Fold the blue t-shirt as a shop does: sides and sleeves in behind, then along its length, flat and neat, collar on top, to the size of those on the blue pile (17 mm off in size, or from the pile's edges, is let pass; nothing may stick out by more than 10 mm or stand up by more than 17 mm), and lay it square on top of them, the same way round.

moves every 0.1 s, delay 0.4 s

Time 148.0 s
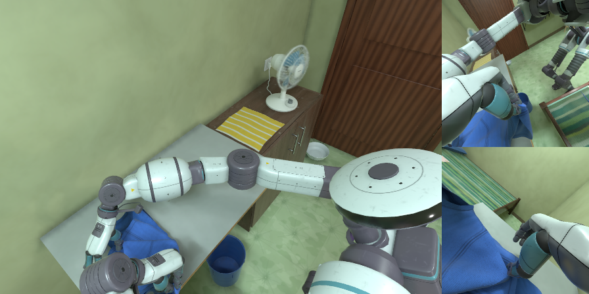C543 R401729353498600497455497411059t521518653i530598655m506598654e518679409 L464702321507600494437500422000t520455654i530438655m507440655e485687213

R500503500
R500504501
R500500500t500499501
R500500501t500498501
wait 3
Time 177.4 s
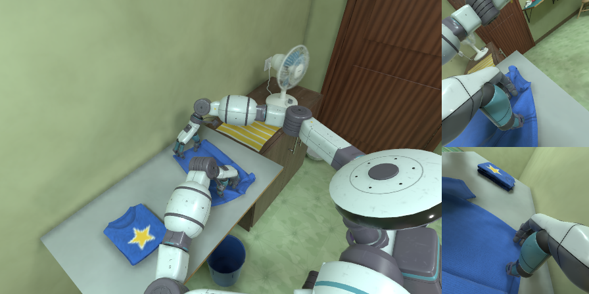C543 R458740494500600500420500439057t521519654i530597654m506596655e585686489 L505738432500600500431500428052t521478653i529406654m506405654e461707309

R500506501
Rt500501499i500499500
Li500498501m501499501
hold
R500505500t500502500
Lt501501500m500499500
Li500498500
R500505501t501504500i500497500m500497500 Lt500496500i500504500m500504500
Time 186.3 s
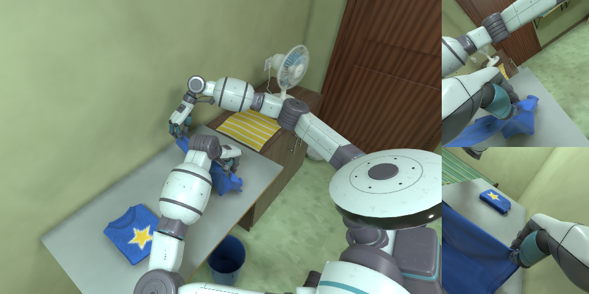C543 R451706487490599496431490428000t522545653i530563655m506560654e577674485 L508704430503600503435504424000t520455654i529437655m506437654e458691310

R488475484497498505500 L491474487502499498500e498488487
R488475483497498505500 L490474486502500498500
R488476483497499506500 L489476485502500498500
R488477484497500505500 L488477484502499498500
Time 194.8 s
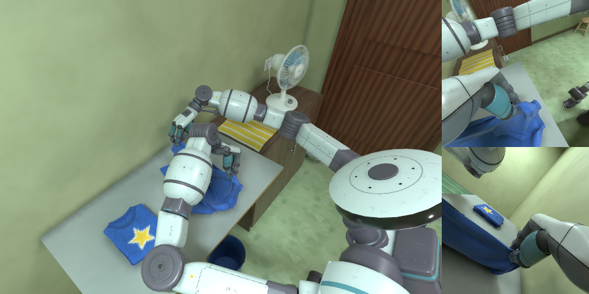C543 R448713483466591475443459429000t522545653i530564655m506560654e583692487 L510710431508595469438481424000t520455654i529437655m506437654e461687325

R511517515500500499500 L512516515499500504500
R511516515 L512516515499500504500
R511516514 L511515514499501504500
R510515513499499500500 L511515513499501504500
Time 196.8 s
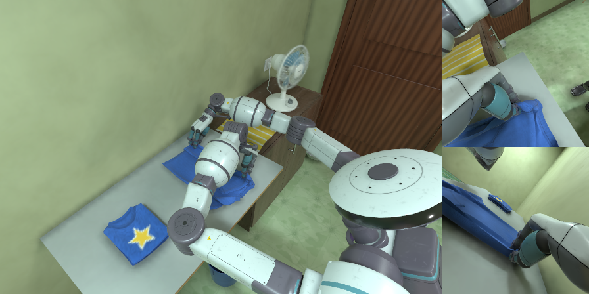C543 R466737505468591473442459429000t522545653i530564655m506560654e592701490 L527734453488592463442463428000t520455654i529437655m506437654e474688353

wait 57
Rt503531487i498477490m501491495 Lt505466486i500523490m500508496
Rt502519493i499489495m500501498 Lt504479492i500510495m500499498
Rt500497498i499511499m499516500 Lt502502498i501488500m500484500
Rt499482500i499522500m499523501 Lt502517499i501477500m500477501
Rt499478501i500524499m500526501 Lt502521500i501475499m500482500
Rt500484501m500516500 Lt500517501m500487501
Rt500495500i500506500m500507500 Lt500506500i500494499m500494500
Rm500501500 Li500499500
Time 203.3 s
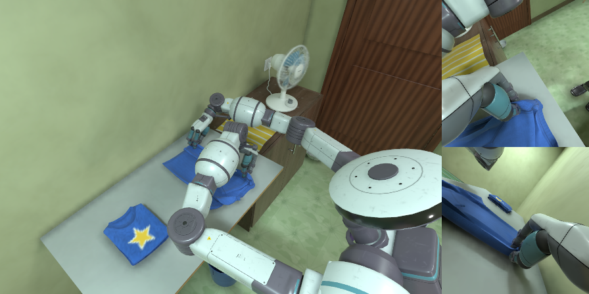C543 R466737505468591473442459429004t522545652i530569655m506569654e592701490 L527734453488592463442463428005t521454652i529431655m506427653e474688353

Ri500499500 Li500501501
hold
hold
R500500501 L501500501m500501500
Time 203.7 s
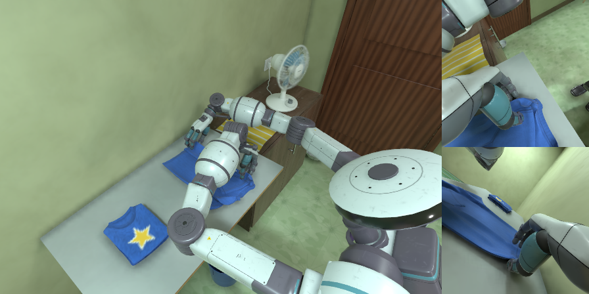C543 R466737505468591473442459429043t521526653i530590655m506590655e592701490 L527734453488592463442463428043t522474653i530410654m506410654e474688353

R501500501
R501499501 L501500501
R501499502 L501500501
R501499502 L501499502
R501500502 L501499502
R502499502 L502500502
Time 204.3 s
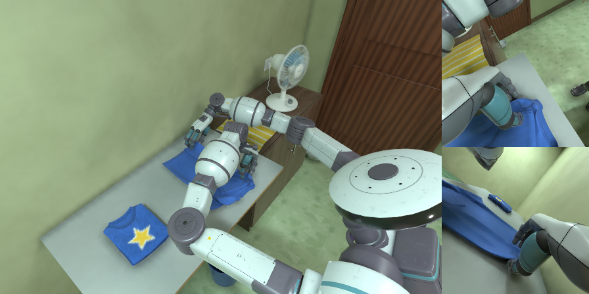C543 R466737505468591473442459429042t521526653i530589654m506589655e592701490 L527734453488592463442463428043t522474653i530411655m506411654e474688354

L502500502
R502498502 L502499502
R502497503 L503497503
R503496504 L503496503
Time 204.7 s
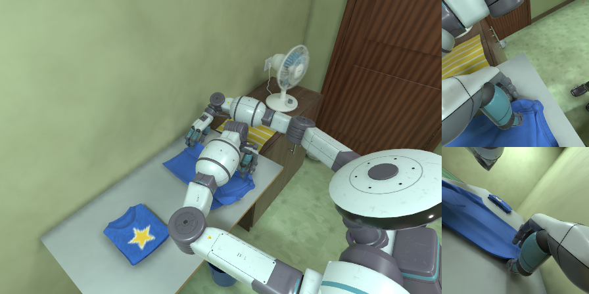C543 R466737506468591473442459429042t521526653i530589654m506589655e592701490 L528734454488592463442463428043t522474653i530411655m506411654e474688354

R503495503 L503495504
R503494503 L502494504
R502493503 L502493503
R502491503501499499500 L502491502501500500500
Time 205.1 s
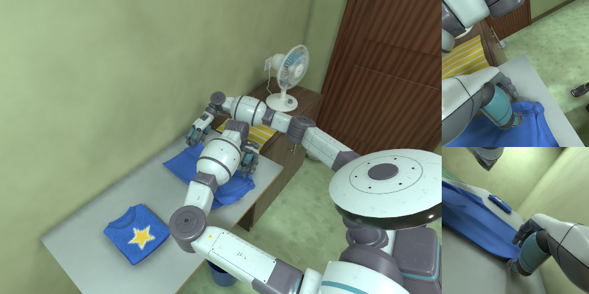C543 R467736507468591473442459429042t521526653i530589654m506589655e592700490 L529734455488592463442463428043t522474653i530411655m506411654e475687355

R501489502502499497500 L502489502503501500500
R501487502503500496500 L502487502505501499500
R501486501504500495500 L502485501506501498500
R501485501505500495500 L501485500507501498500
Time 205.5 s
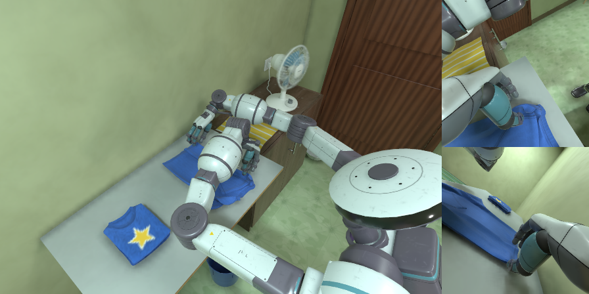C543 R468734508468591473442459429042t521526653i530589654m506589655e593699490 L530731456488592463442463428043t522474653i530411655m506411654e476686357

R500487501504499495500 L501487500507501499500e494497490
R500490501503499497500 L501490500505501499500e496495494
R500494500502500498500 L501494501503501499500e498498497
R501498501 L500498501
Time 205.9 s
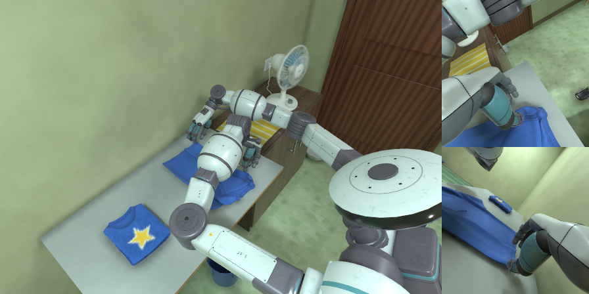C543 R469728509473593477441465427042t521526653i530589654m506589655e592694491 L531726457489594469440468426043t522474653i530411655m506411654e475685356

R500499501501500499500
hold
hold
R500498499 L499497499
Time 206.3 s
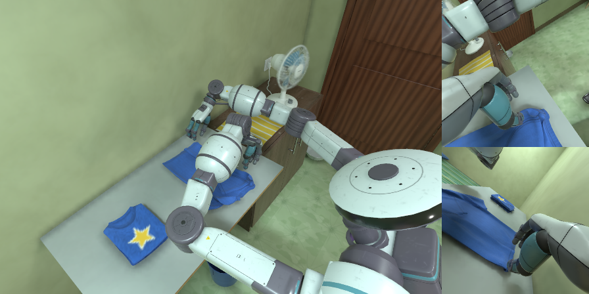C543 R469724509478596481440472425042t521526653i530589654m506589655e590690490 L531721458490597476439475425043t522474653i530411655m506411654e473684353

R499495498 L498494498501500499500
R498493498501500499500 L496492496502500499500
R497492496502500498500 L495492495
R496491495 L495491495502500500500
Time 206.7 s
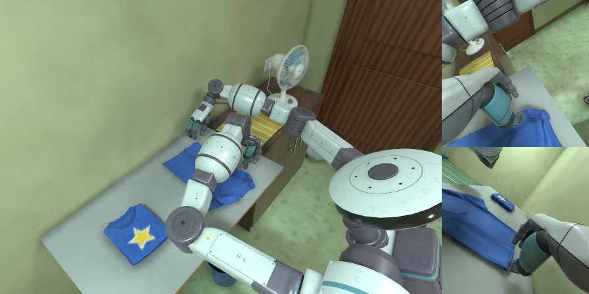C543 R469724510479596482440473425042t521526653i530589654m506589655e590689490 L531721458490597477439475425043t522474653i530411655m506411654e473684353

R496491495501500498500 L494491494502500499500
R496492495501500498500 L493492493
R494492494502500498500 L491492492501500499500
R493492493 L491491491502500499500
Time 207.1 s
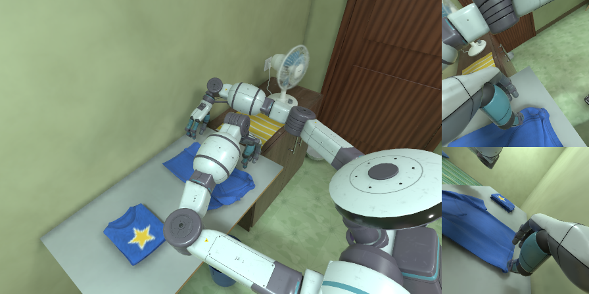C543 R469721509481597483439475425042t521526653i530589654m506589655e589688490 L530718456491597478439477424043t522474653i530411655m506411654e472684350

R493492491502499498500 L489492489502500499500
R493493490502500498500 L488493488502500499500
R492493490502500498500 L487494487502500499500
R491494489502500498500 L485494485502500499500e491500479
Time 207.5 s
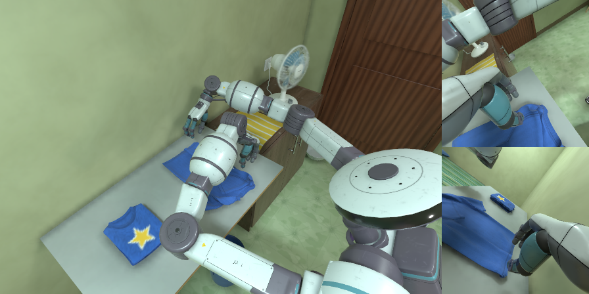C543 R467718507483597485439478424042t521526653i530589654m506589655e587685490 L527715454492598481438480424043t522474653i530411655m506411654e470684346

R489495487502500498500 L484495484502500499500e491500478
R489496486502500498500 L482496483502500499500e491502476
R488497486502500498500 L481497482502500499500
R487498485502500497500 L480498481502500499500
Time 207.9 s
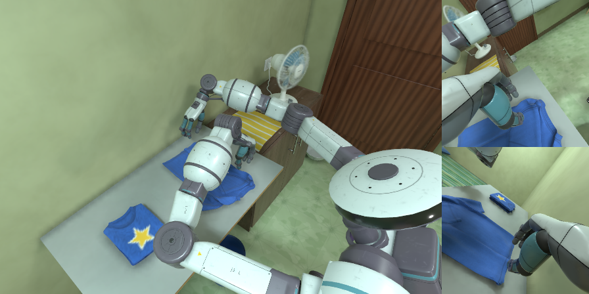C543 R464715503486598488438481424042t521526653i530589654m506589655e584682488 L522711449493599484438483423043t522474653i530411655m506411654e466684340

R487499484 L480499480502500499500
R486500483502500498500 L478501478502500498500
R486501483502500498500 L478501478502500499500
R485501482502500498500 L477502477502500499500e494505469
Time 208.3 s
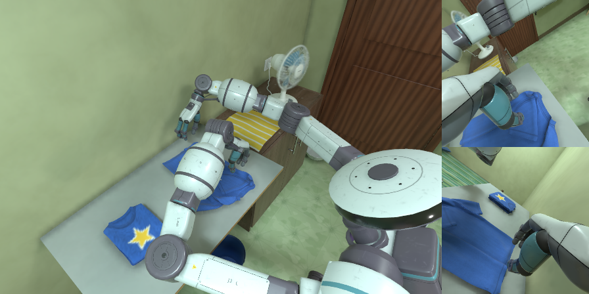C543 R459713498489599490438486423042t521526653i530589654m506589655e579680486 L514710442494599488438487423043t522474653i530411655m506411654e462685329

R485503482502500498500 L476503477502500499500e495504468
R484504481502499498500 L476504476502500499500e496506469
R484504481502500498500 L476504476502500499500e497508470
R485505481502500498500 L475505477502500499500e498508470
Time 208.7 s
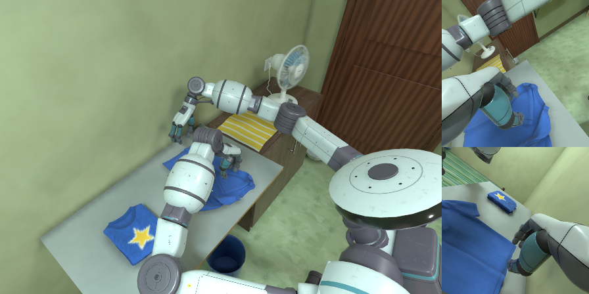C543 R453713491493599493437490423042t521526653i530589654m506589655e574678483 L505710433496600492438491422043t522474653i530411655m506411654e459689317

R485504482 L476505477e499507471
R486505483501500499500 L477506477501500499500e500506472
R486506483502500498500 L478507478501500499500e500505473
R486506483 L479506480501500499500
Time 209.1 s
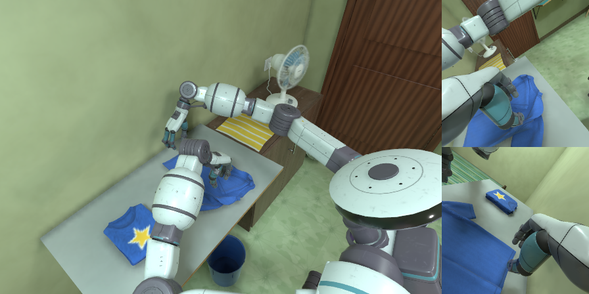C543 R447715483496600496437494422042t521526653i530589654m506589655e567677479 L495711423498600495438495422043t522474653i530411655m506411654e457692304

R487506484501500499500 L480506480501501499500
R489505487501500499500 L482506482
R490504488501500499500 L485506485501500500500
R494502493 L491503492
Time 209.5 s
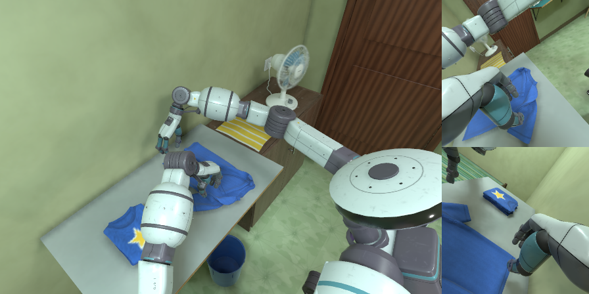C543 R440717476498600498437497422042t521526653i530589654m506589655e561677475 L485714413499600498438498422043t522474653i530411655m506411654e457694291

R498501498 L496501497
hold
hold
hold
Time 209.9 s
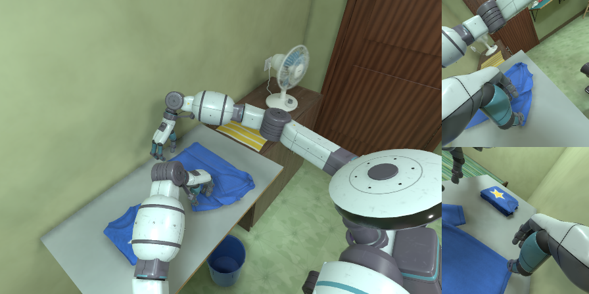C543 R435719470500600499438500422042t521526653i530589654m506589655e556677471 L477716406500600500437500422043t522474653i530411655m506411654e458697283

R500502501t500501500i500499500m500498500 L499501502500502500500t500499500i500502499m500501500
R500503502i499500500m500499500 L499503505500505500500t500500501m500499500
R500505503500501500500t500508499i500495499m500497499 L498504508500507500500t500492499i500506499m500502500
R500506503t500501500i500499500m500499500 L497505509500508500500t500499500i500500501m500501500
